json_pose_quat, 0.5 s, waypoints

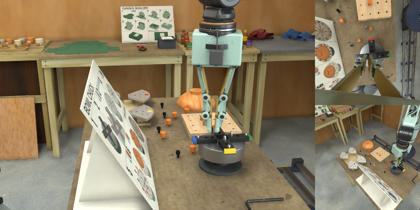R 869 361 130, 0 0 -100, -96 26 0, 6. Base. Camera 1117 1251 507, -11 -94 -34, -99 11 -1
{"arm": {"position": [0.869, 0.361, 0.130], "rotation": [0.001, 0.607, -0.795, 0.000], "gripper": 0.006}, "base": [0.000, 0.000, 0.000]}

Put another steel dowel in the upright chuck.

{"arm": {"position": [0.869, 0.363, 0.121], "gripper": 0.000}}
